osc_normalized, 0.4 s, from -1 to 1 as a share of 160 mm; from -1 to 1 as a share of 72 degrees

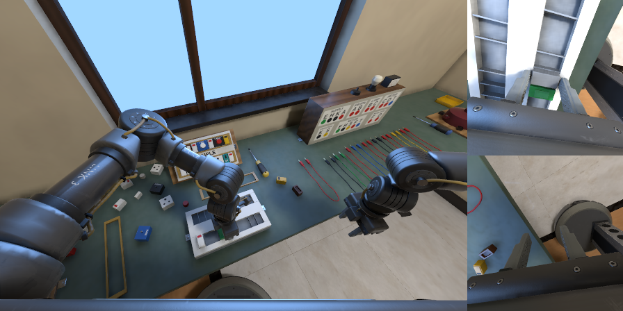R 341 -386 122, 0 0 -100, -99 -11 0, 50. L 348 23 57, 1 -2 -100, -93 -37 0, 50. Base. Head 0 48. Camera 128 0 705, 67 0 -74, 0 -100 0

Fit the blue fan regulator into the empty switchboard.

[0.000, 0.000, 0.000, 0.000, 0.000, 0.000, 0.10, 0.017, 0.096, 0.147, 0.000, 0.000, 0.043, 0.10, 0.000, 0.000, 0.000, 0.000, 0.000]
